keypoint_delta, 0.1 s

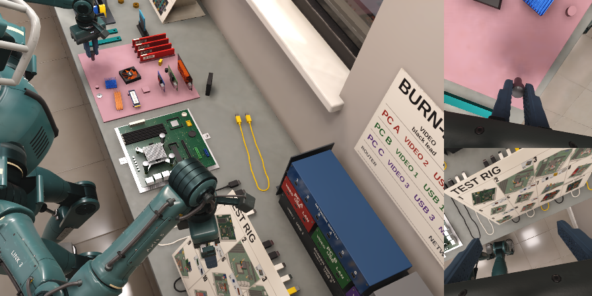R 54 807 382, 17 98 4, 22 0 -98, 110. L -345 1116 1212, 0 100 0, -79 0 -61, 17. Base. Camera 1170, 9 80 59, 99 -11 0

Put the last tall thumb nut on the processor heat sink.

R500500500 L526488451519499506482499495 B500500500
